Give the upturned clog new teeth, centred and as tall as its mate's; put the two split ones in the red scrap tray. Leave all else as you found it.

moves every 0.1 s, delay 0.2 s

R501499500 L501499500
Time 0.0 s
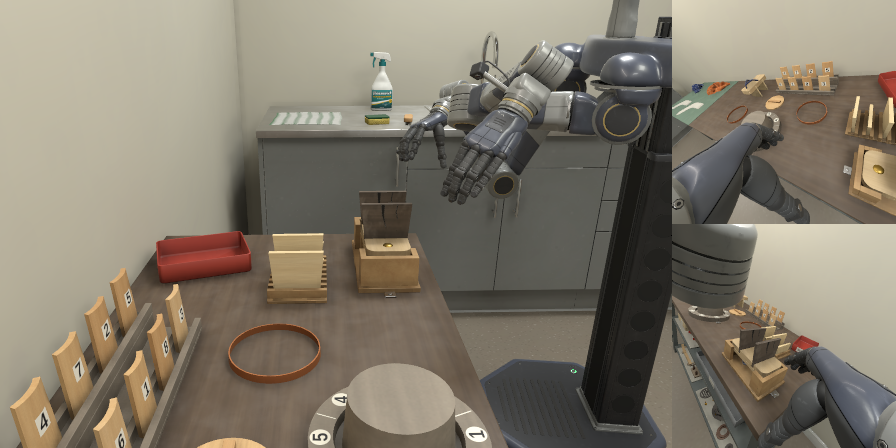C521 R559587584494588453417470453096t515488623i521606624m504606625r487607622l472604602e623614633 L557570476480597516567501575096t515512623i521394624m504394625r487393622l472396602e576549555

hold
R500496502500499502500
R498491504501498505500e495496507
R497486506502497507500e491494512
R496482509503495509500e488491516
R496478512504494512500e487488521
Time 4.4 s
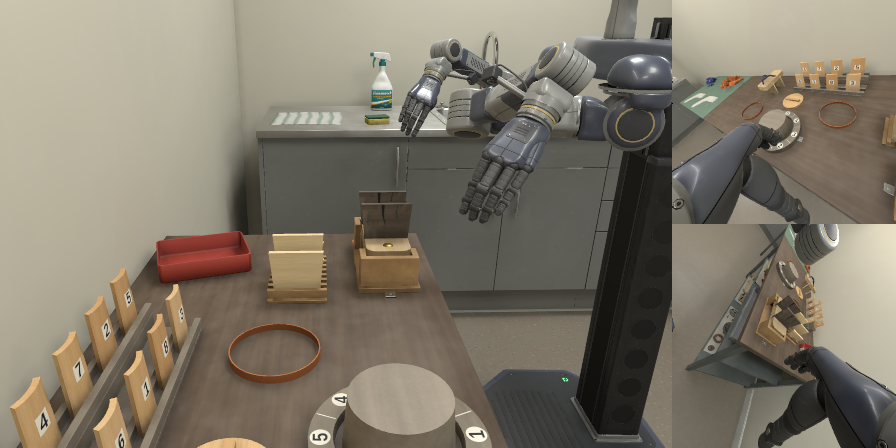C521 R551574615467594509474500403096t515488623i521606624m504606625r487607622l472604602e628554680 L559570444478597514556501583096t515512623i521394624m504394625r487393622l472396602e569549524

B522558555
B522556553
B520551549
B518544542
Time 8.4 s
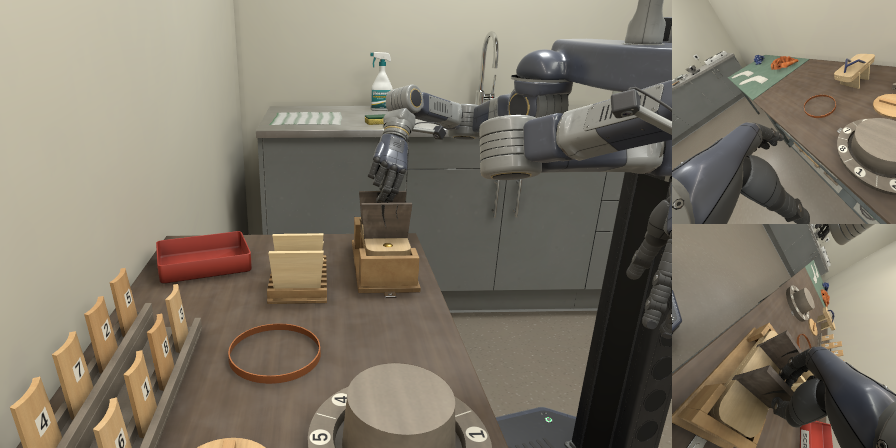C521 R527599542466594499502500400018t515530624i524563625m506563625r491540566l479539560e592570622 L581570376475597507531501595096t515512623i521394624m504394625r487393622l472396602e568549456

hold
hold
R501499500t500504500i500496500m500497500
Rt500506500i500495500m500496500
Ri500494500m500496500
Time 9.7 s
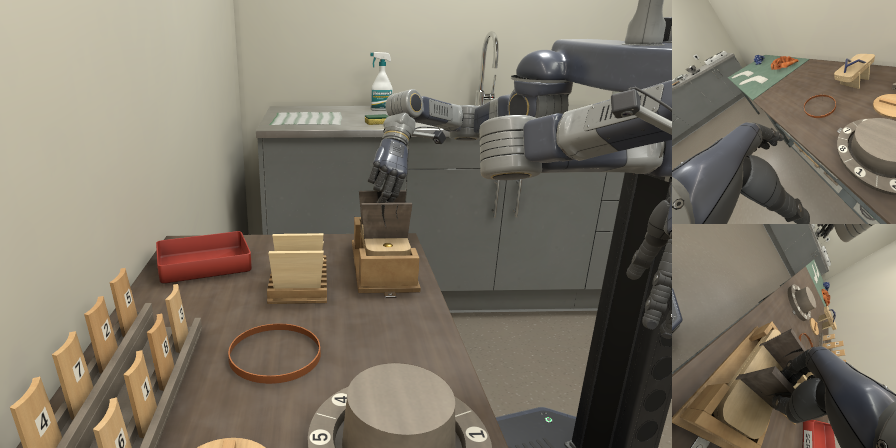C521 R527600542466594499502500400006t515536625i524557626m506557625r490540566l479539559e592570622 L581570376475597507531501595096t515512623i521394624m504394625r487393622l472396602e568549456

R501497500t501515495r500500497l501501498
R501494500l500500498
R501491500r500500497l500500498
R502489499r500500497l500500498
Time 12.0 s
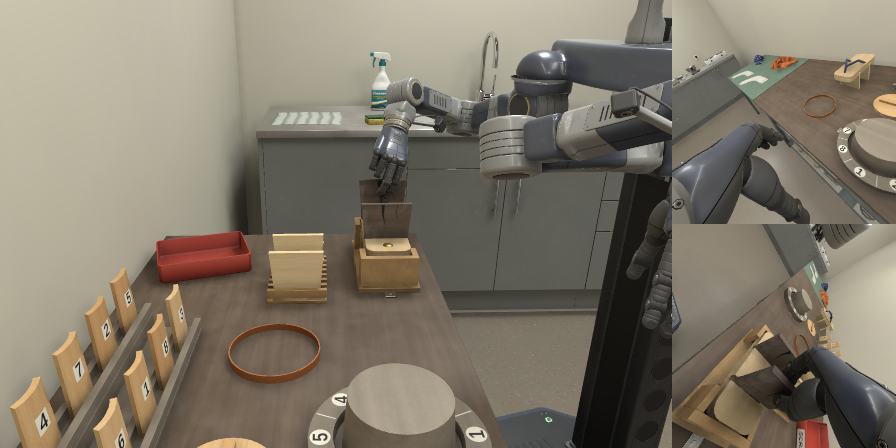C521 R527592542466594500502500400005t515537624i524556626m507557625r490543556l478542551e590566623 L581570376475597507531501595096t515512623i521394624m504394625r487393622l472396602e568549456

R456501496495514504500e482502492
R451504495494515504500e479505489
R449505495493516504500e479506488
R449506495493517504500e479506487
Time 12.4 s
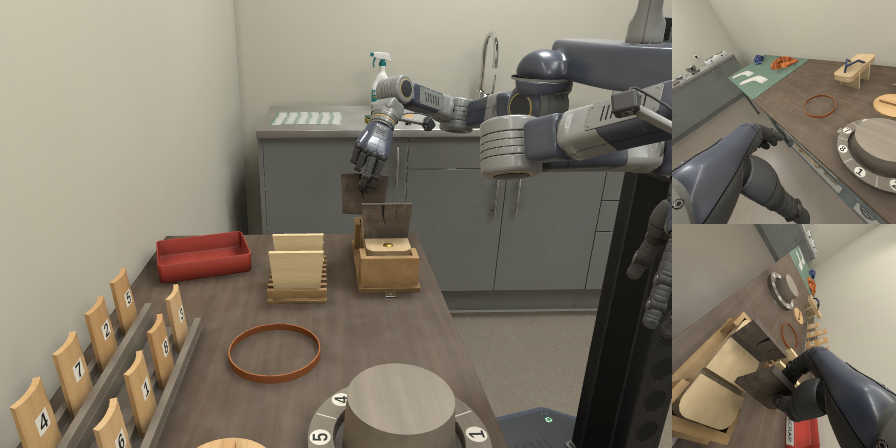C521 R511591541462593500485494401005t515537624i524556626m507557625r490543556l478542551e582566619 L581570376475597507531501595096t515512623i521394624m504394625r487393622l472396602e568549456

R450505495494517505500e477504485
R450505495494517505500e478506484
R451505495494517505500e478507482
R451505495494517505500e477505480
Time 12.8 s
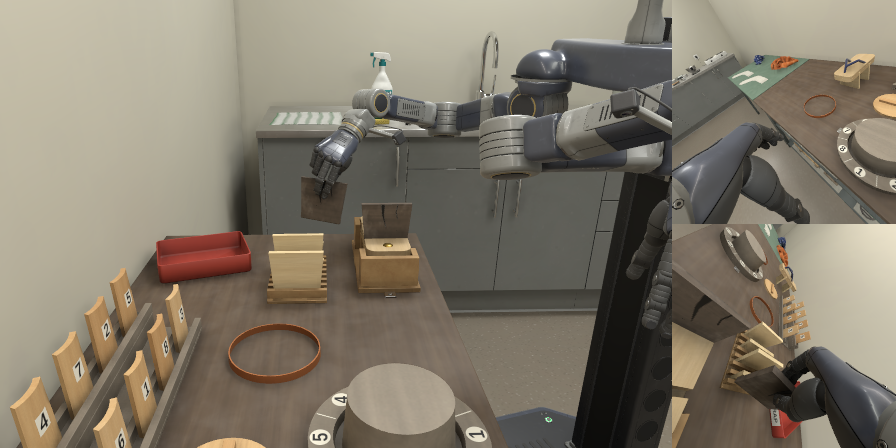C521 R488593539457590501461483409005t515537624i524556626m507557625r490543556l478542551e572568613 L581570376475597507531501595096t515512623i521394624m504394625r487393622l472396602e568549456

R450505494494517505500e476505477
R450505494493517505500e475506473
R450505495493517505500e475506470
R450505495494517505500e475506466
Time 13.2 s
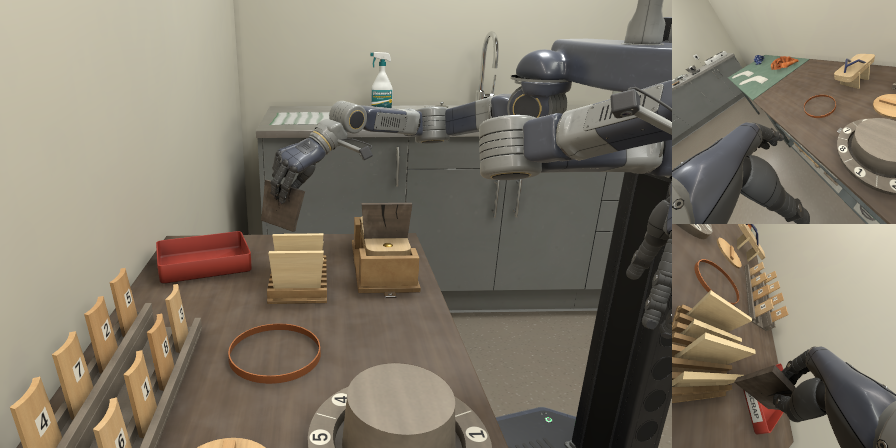C521 R465596537453588504441472424005t515537624i524556626m507557625r490543556l478542551e561570603 L581570376475597507531501595096t515512623i521394624m504394625r487393622l472396602e568549456

R449505494494517505500e474504461
R450506494494516505500e475502457
R455509495495514505500e479501457
R463513496496512504500
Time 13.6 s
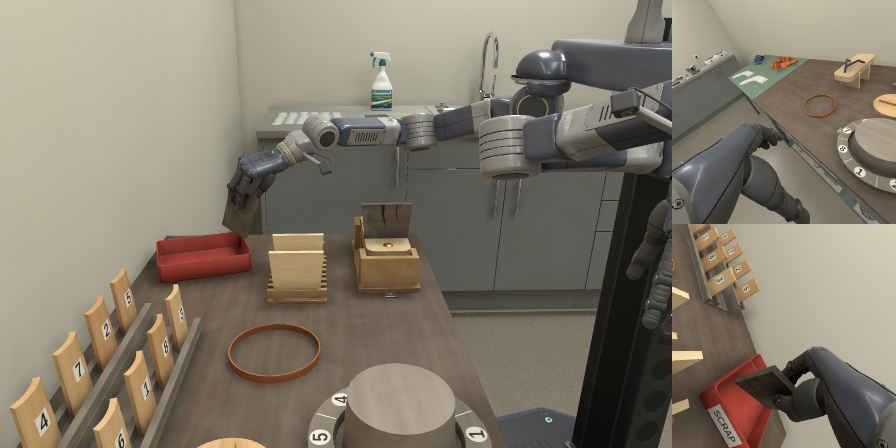C521 R442599535449586508426462445005t515537624i524556626m507557625r490543556l478542551e550571587 L581570376475597507531501595096t515512623i521394624m504394625r487393622l472396602e568549456

R474518498497509503500t503515495m499493496
R485521499498506502500
R494525500
R499526500
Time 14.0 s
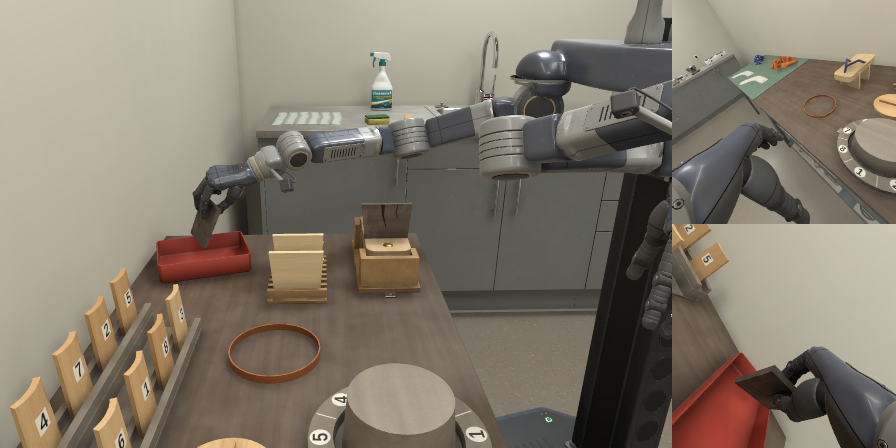C521 R427606533448584512420456459005t515536624i524556626m506557625r490543556l478542551e545572572 L581570376475597507531501595096t515512623i521394624m504394625r487393622l472396602e568549456

R501522500
R502516500500500501500
R504509501
R507505502t502511497i499493498m500495498
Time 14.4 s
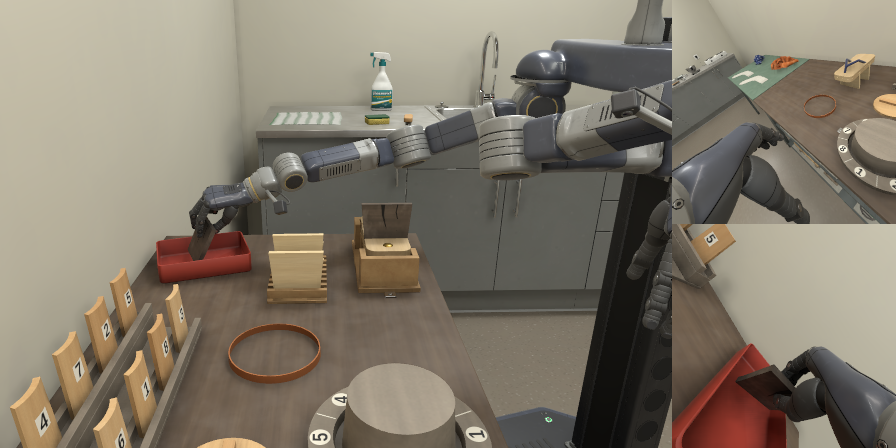C521 R425616533447584512420455460005t515536624i524556626m506557624r490543556l478542551e545575568 L581570376475597507531501595096t515512623i521394624m504394625r487393622l472396602e568549456

R508504503t501504499i500498499m500499499
R508504503t500499500i500501500m500501500
R506503502t499499500i500502500m500503501
Rt499498500i499503500m500504501
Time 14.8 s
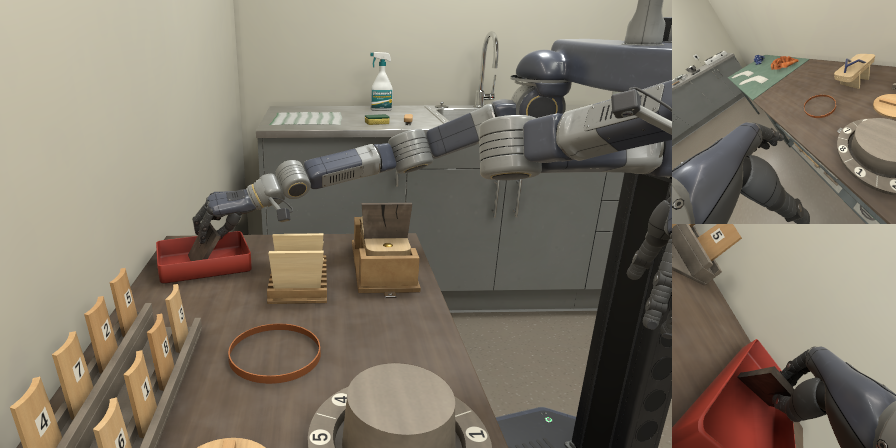C521 R427619534446584512420455460007t516535625i524557626m506556624r490543556l478542551e547578570 L581570376475597507531501595096t515512623i521394624m504394625r487393622l472396602e568549456

Rt500497499i499504499m500505500
Rt500491499i500510499m500508500r500498504l500499504
Rt500493499i500508499r500499504l500499503
Ri500505500r500498507l501498506
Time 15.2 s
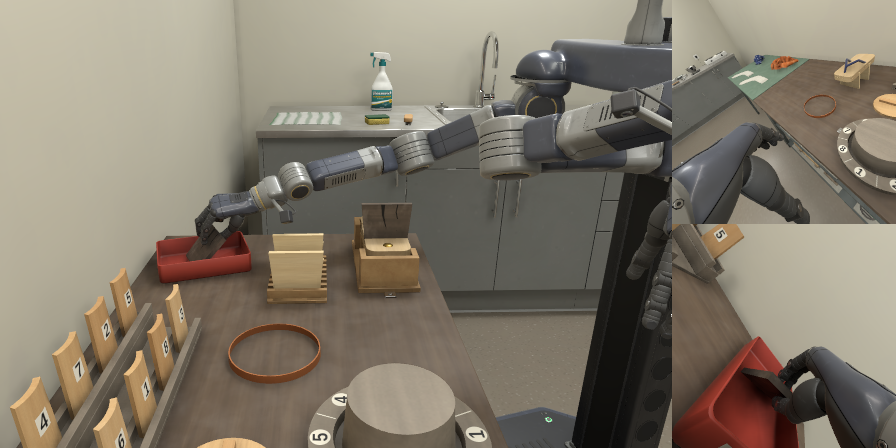C521 R428620535447584512420455460015t515532625i523561626m506561625r490543556l478542551e547579571 L581570376475597507531501595096t515512623i521394624m504394625r487393622l472396602e568549456

R502498500t500499500l501499503
R502498500r499500503l500500503
R502498500t500501500i500499500r500500502l500500502
Rr500500502
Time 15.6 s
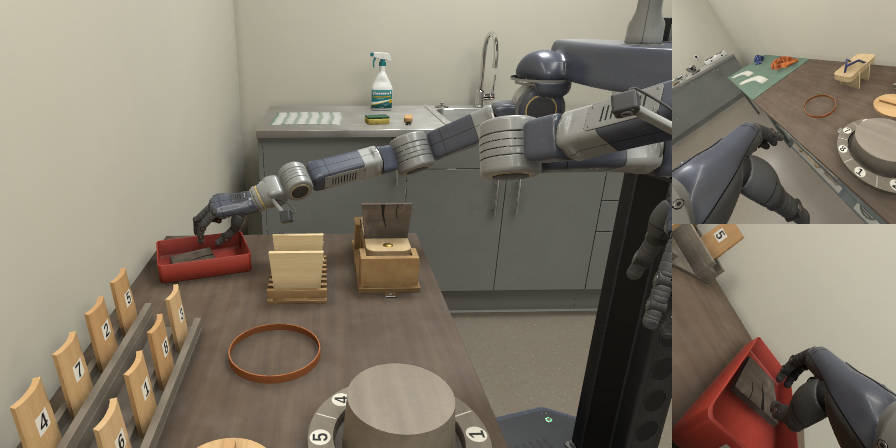C521 R428620535447584512420455460027t515526624i523568625m506567625r490540563l479540557e547579571 L581570376475597507531501595096t515512623i521394624m504394625r487393622l472396602e568549456

hold
Rr500500502l501500501
R504500501
R508501503
R512502505e506505511
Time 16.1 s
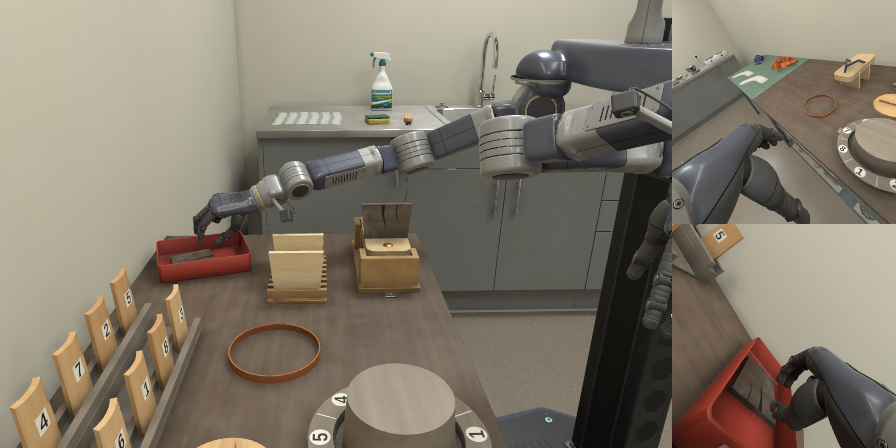C521 R428619535447584512420455460026t515526624i523567625m506567625r490541566l479539559e548579572 L581570376475597507531501595096t515512623i521394624m504394625r487393622l472396602e568549456

R515501506
R517497507
R518494508
R519489509
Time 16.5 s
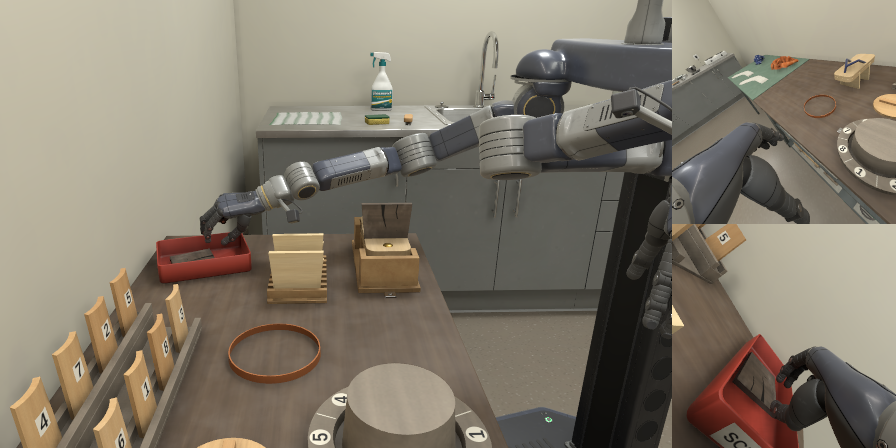C521 R433620537447584512420455460026t515526624i523567625m506567625r490541566l479540559e552583578 L581570376475597507531501595096t515512623i521394624m504394625r487393622l472396602e568549456

R519484509
R518478506t500501500
R515472501501497499500t500506499i500497499m500497499r500500498l500500499
R520472496503493498500t500501500i500499500m500499500r500499500l500499501
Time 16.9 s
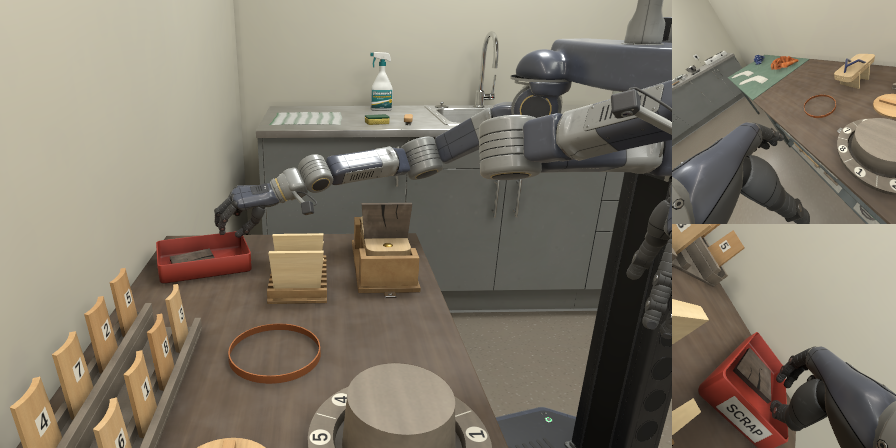C521 R441614541446584512420454461026t515526624i523567625m506567625r490541566l479540559e558585587 L581570376475597507531501595096t515512623i521394624m504394625r487393622l472396602e568549456

R533478492505489497500t500505499i500497499m500497499r500500499l500500499e508484526
R542484490506485496500t500499501i500500501m500500501r500500501l500500501
R544486491506484496500t500502500i500499500m500499500r500500499
R543486491505484496500t500497501i500502501m500501501r500500501
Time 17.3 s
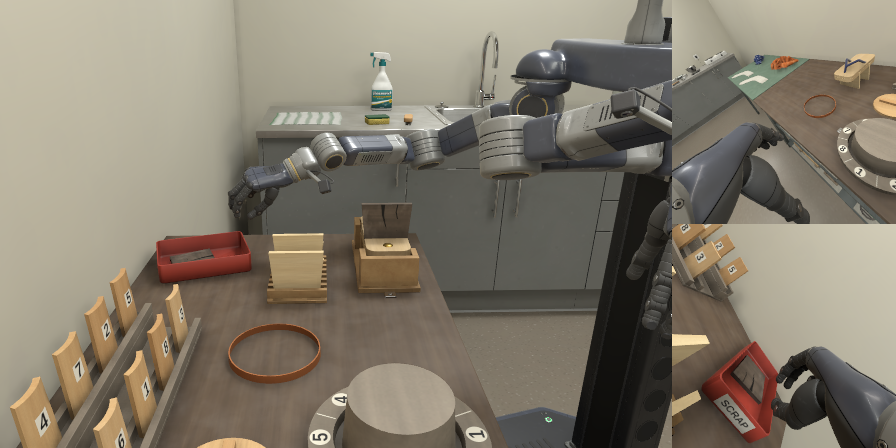C521 R452604539448585510425459448019t515530623i523565625m506565624r490540566l479539559e561579598 L581570376475597507531501595096t515512623i521394624m504394625r487393622l472396602e568549456

R543486490506484496500t500498500i501500500
R542486489506484496500e509478519
R541486490506484495500
R541486490506484495500
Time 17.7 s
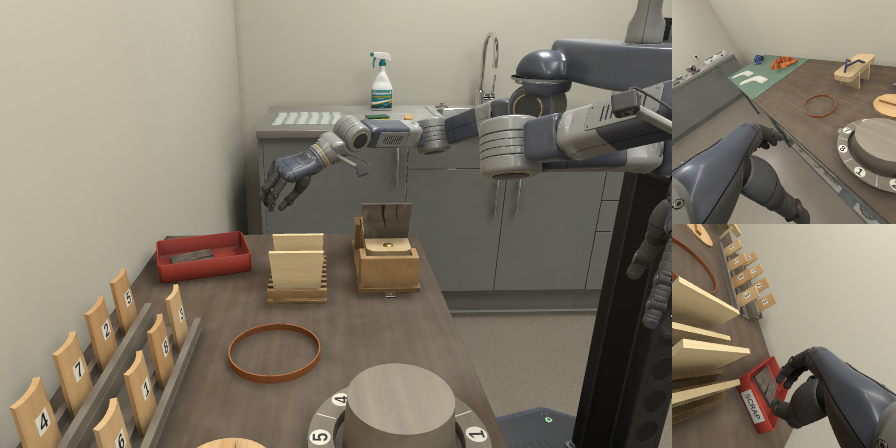C521 R471598535450587505438469428022t515528624i524566625m506565625r490540566l479539560e567572608 L581570376475597507531501595096t515512623i521394624m504394625r487393622l472396602e568549456

R542486490506484496500i499500500
R542485490506484496500
R541485490506484496500e504483508
R541485490505484496500e503483506
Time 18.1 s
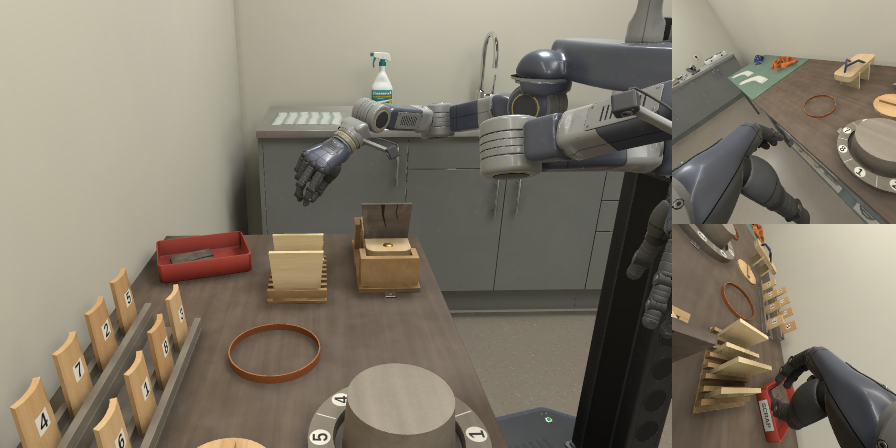C521 R490593530455589502456480413022t515528624i524565625m506565625r490540566l479539560e571565613 L581570376475597507531501595096t515512623i521394624m504394625r487393622l472396602e568549456

R541485489505484496500e501485503
R542485490506484496500e500486502
R543485490506484496500e498486500
R541486489506485496500e495487498
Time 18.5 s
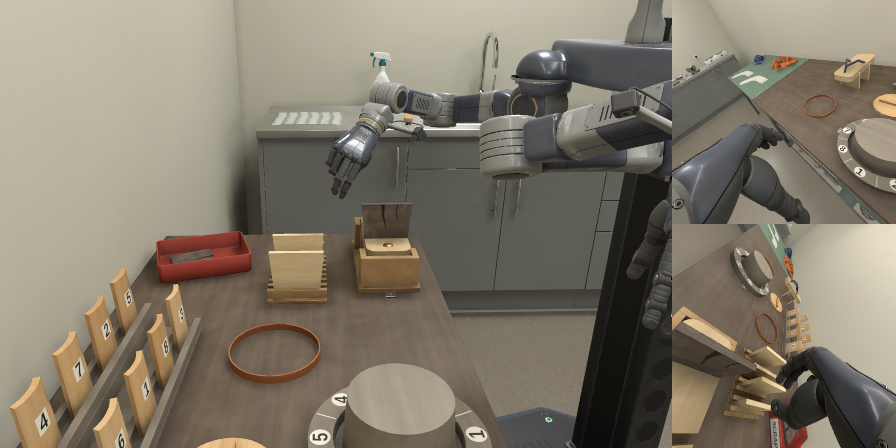C521 R508587526460591500478490403022t515528624i523565625m506565625r490540566l479539560e573558616 L581570376475597507531501595096t515512623i521394624m504394625r487393622l472396602e568549456

R538488490505487496500e496488499
R528493492503490497500
R515502496502495498500
R506506498501498499500
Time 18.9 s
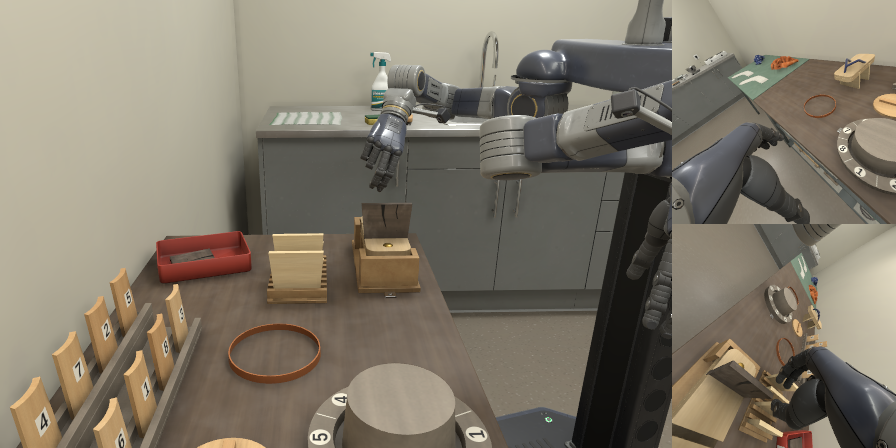C521 R525582522465594499499499400022t515528624i523565625m506565625r490540566l479539560e572553616 L581570376475597507531501595096t515512623i521394624m504394625r487393622l472396602e568549456

hold
R501500500
hold
hold
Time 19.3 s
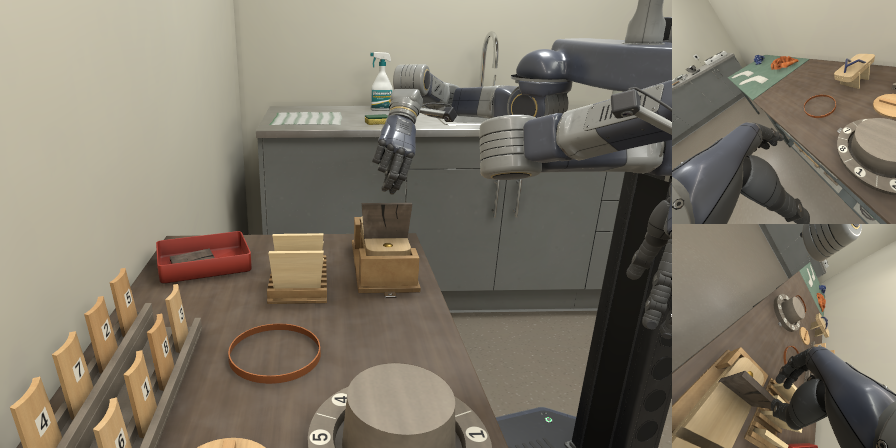C521 R528583521466594500502500400022t515528624i523565625m506565625r490540566l479539560e572554616 L581570376475597507531501595096t515512623i521394624m504394625r487393622l472396602e568549456

hold
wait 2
R500501500
hold
hold
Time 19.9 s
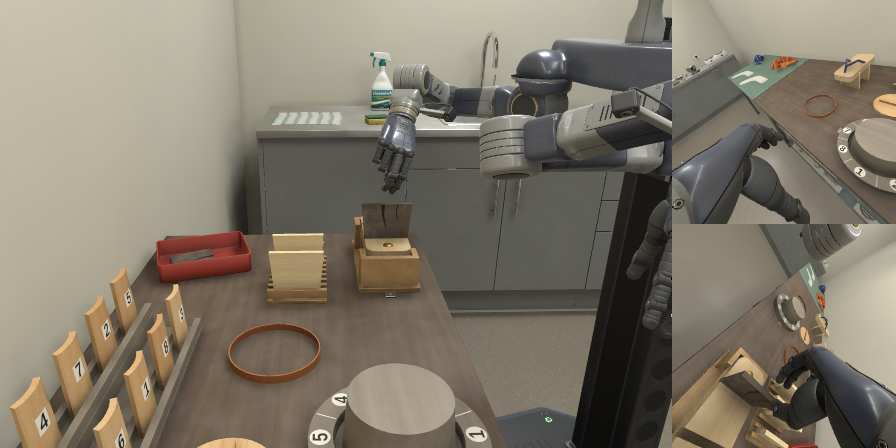C521 R528583521466594500502500400022t515528624i523565625m506565625r490540566l479539560e572554616 L581570376475597507531501595096t515512623i521394624m504394625r487393622l472396602e568549456

hold
R501504499t500501500i500499500m500499500
R500510499t500506499i500497499m500497499r500500498l500500499
R500518499t500501500i500499500m500499500r500500499l501500500
R500524499t500505499i500497499m500497499r500500499l500500499
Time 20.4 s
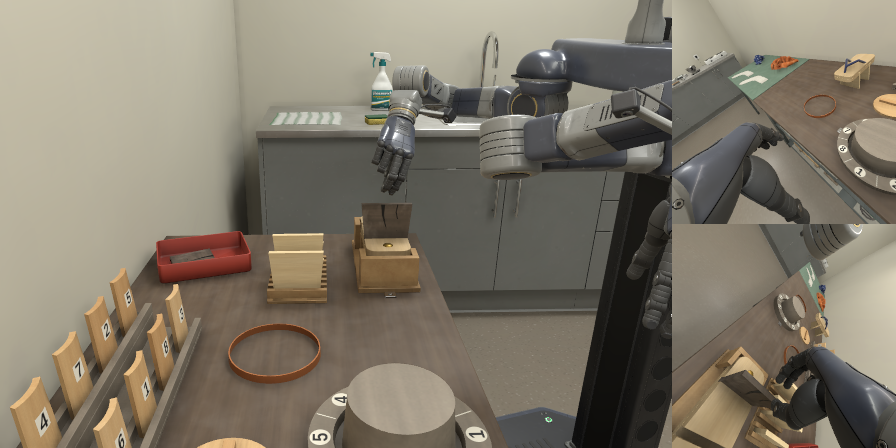C521 R527585521466594500502500400021t515529624i523565625m506565625r490540566l479539560e572555616 L581570376475597507531501595096t515512623i521394624m504394625r487393622l472396602e568549456

R501526499t500499500i500501500m500499500r500500501l500500501e503512500
R501524499t500505499i500498500m500497499r500500499l500500499e504510502
R501518500t500497501i500501501m500502501r500500501l500500501
R501512500
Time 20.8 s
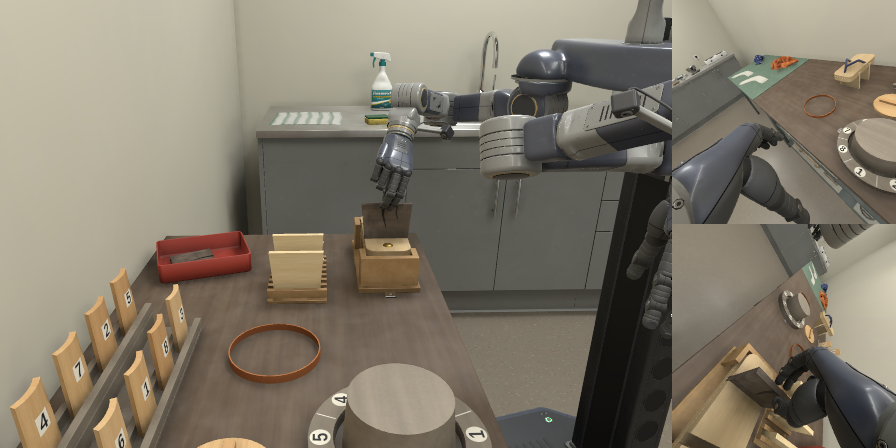C521 R527594521466594500502500400015t515532623i523563625m506562625r490540565l479539559e573560616 L581570376475597507531501595096t515512623i521394624m504394625r487393622l472396602e568549456

R501506500
hold
hold
Rt500504500i500496500m500495500
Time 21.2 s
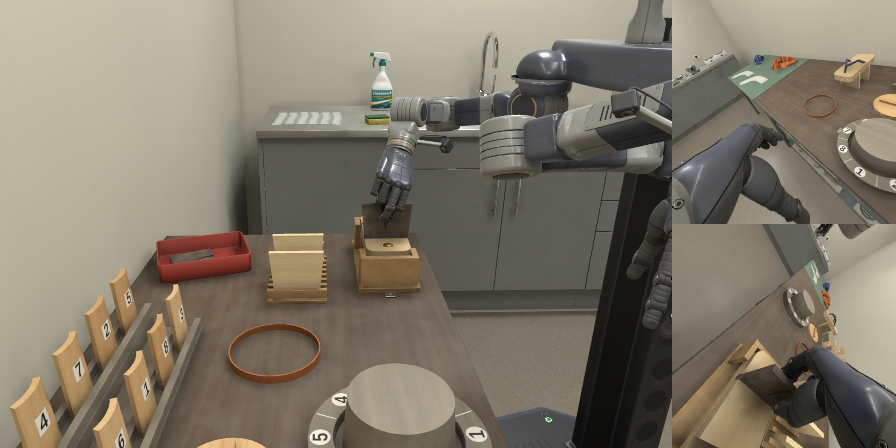C521 R527601521466594500502500400019t515530624i523563625m506564626r490540566l478539560e574563616 L581570376475597507531501595096t515512623i521394624m504394625r487393622l472396602e568549456

Ri500495500m500494500
Rt500505500i500494500m500494500
Rt500504500i500494500m500494500
Rt500504500i500494500m500494500
Rt500501499i500498499m500499499
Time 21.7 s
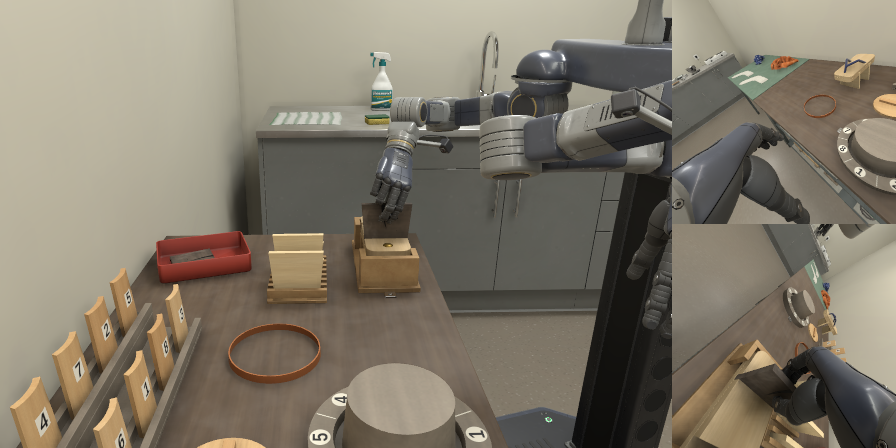C521 R527600521466594500502500400009t515534624i524558626m506558626r490540566l478539560e574563616 L581570376475597507531501595096t515512623i521394624m504394625r487393622l472396602e568549456

Rt500507498i499497499m500498498r500500499l500500499
Rt501513496i499496498m500496497r500500497l501500497
Rt501515495i499494497m500494497
R501497500i499493497r500500497l501500497
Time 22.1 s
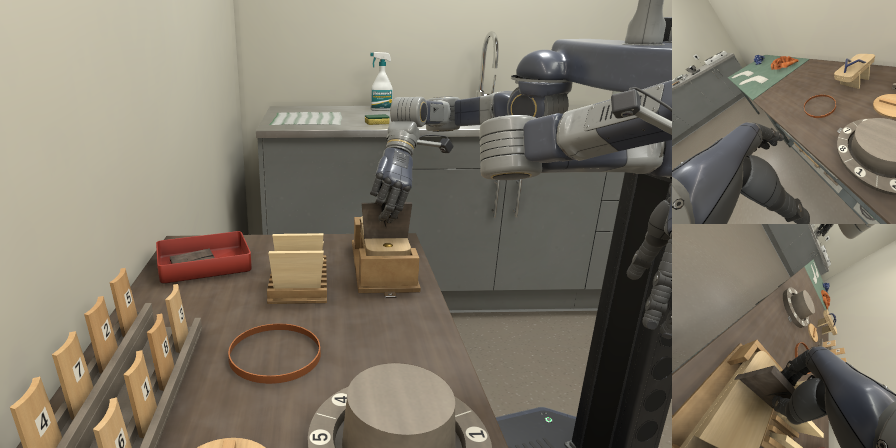C521 R527600521466594500502500400007t515534624i524556626m506556626r490540566l478539560e574563616 L581570376475597507531501595096t515512623i521394624m504394625r487393622l472396602e568549456

R501494500t501514495i498492497m499492496r500500497l501500497
R501491500m499492497r500500497
R502489500r500500497l500500498
R502489500r500500497l500500498
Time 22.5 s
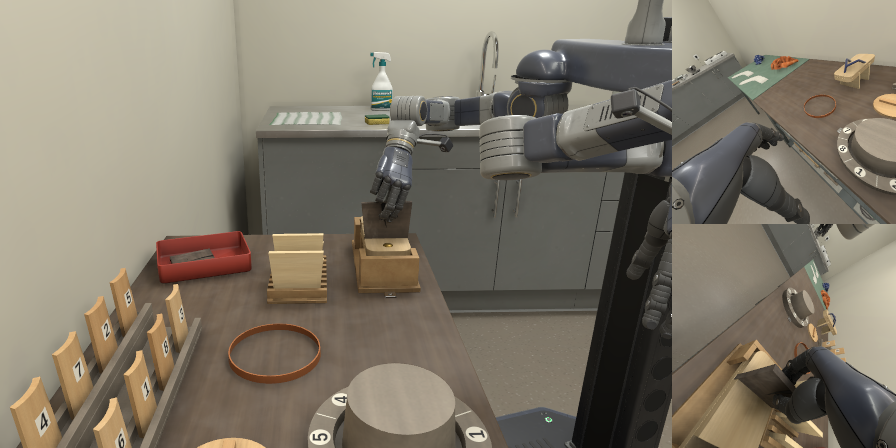C521 R527599521466594500502500400005t515536624i524556625m506556625r490540562l479539556e574562616 L581570376475597507531501595096t515512623i521394624m504394625r487393622l472396602e568549456

R501490499
R501493500r499501498l500501498
R501496500
R501497500
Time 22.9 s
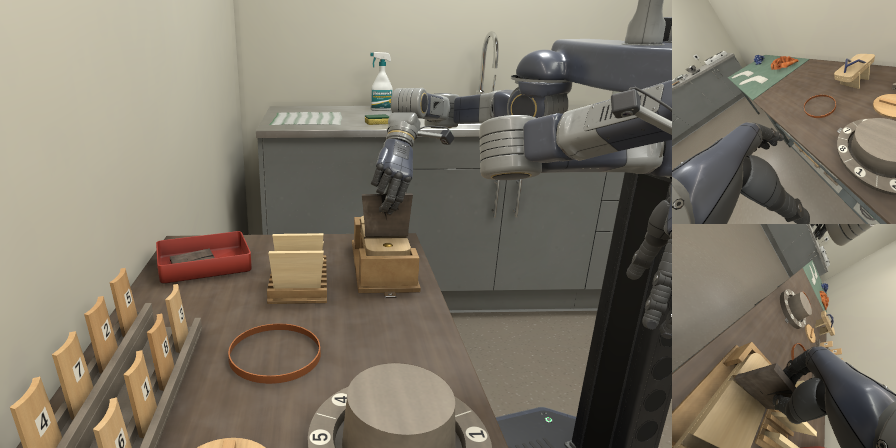C521 R527595521466594500502500400005t515536624i523556625m506556626r491540559l479539553e573561616 L581570376475597507531501595096t515512623i521394624m504394625r487393622l472396602e568549456

Rr500501499l500501499
hold
hold
R501493500r500501499l500501499
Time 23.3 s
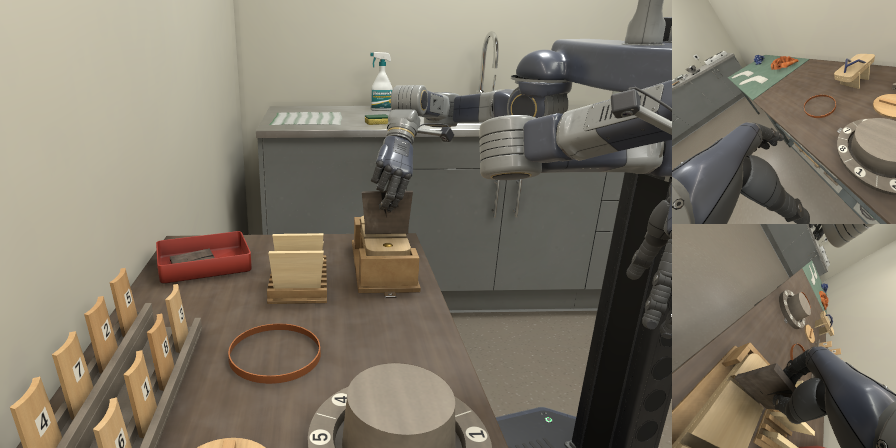C521 R527594521466594500502500400005t515536624i523556625m506556626r490541557l478541552e573560616 L581570376475597507531501595096t515512623i521394624m504394625r487393622l472396602e568549456

R501486500
R497475500499502500500e495485499
R491468501499504501500e494481499
R475476503497508502500e493488496
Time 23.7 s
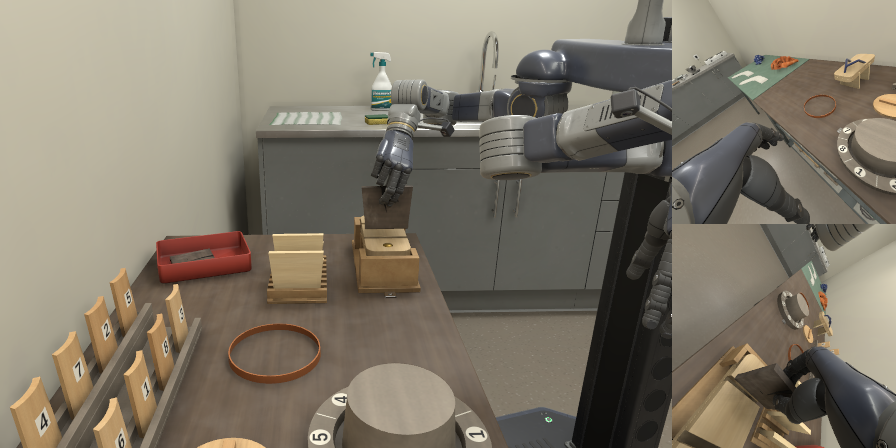C521 R526588521466594499500499400005t515536624i523556625m506556626r490542556l478542551e572557616 L581570376475597507531501595096t515512623i521394624m504394625r487393622l472396602e568549456

R460490505495512503500e494499496
R453500506494515504500e493505494
R451504506494516504500e491508492
R452505506494516504500e490508491
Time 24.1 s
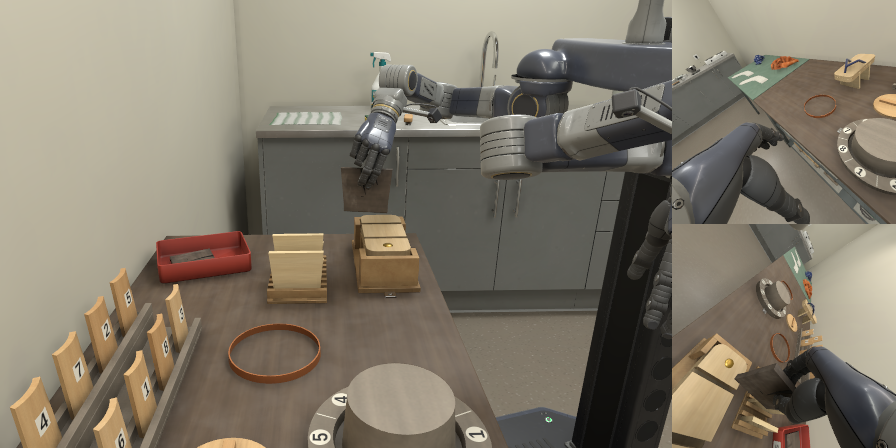C521 R510582523462593500484493402005t515536624i523556625m506556626r490542556l478542551e569554614 L581570376475597507531501595096t515512623i521394624m504394625r487393622l472396602e568549456

R453505506494516504500e490507491
R452505506494516505500e490507491
R452506506494516505500e488508488
R453506506494516505500e486508485
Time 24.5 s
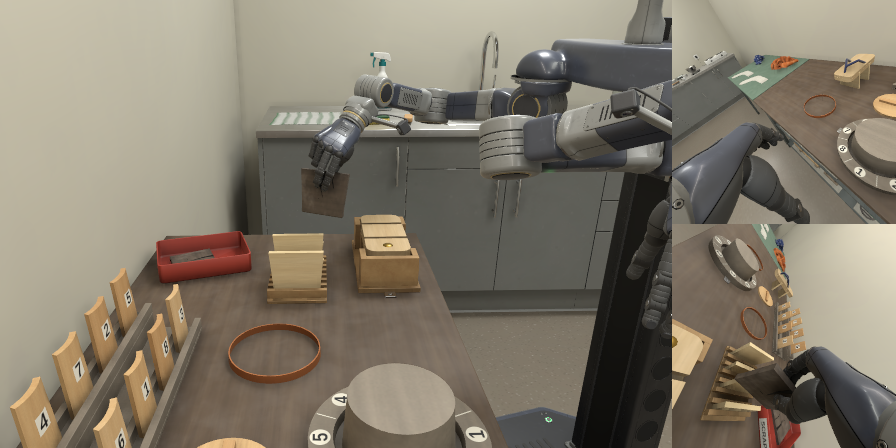C521 R488584526457590501461483410005t515536624i523556625m506556626r490542556l478542551e565557610 L581570376475597507531501595096t515512623i521394624m504394625r487393622l472396602e568549456

R453505506494516505500e485508483
R453505506494516505500e484508481
R453505506494516504500e483509478
R452505505494516504500e482507475
